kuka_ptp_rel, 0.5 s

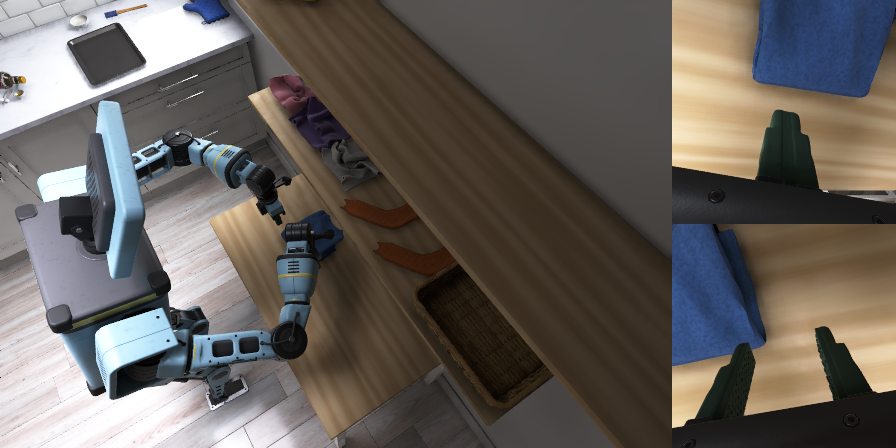R joints 81 24 -69 89 59 -94 57, 539 -120 920, 15 -1 -99, 1 -100 1, 51. L joints 90 26 -81 90 78 -80 63, 511 66 933, 5 -20 -98, -1 -98 20, 0. Torso joints 478. Base. Camera 287 -699 2236, 26 43 -87, 85 -53 -1

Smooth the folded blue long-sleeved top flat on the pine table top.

R: PTP_REL {A1 -1.09, A2 -3.01, A3 -1.61, A4 -12.02, A5 -7.03, A6 10.01, A7 -6.40}
R: GRIP(93.4)
L: PTP_REL {A1 -6.64, A2 -3.15, A3 4.36, A4 -9.51, A5 3.18, A6 11.39, A7 -10.20}
